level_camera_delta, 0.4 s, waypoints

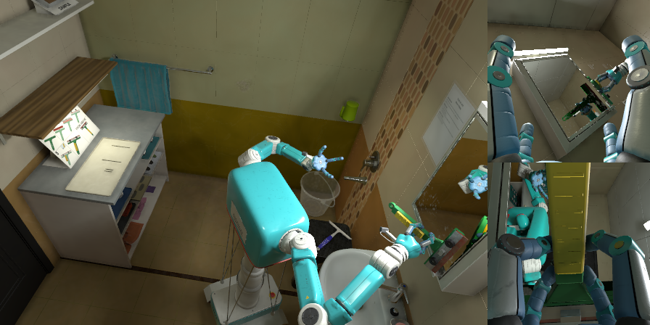R 700 882 626, 84 -4 55, 36 -70 -61, 38, tips 0 -25 121, 25 0 122, 0 26 122, -25 0 121. L 476 976 1087, 16 -70 -69, -95 9 -31, 126, tips 0 73 123, 73 0 123, 0 -73 123, -73 0 123. Base. Camera 1541, 5 68 73, 100 -7 0

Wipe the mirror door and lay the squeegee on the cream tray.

R527500498500500500485t500528482i460493466m499465480r537492476 L500500500t500500500i500500500m500500500r500500500 B500500500
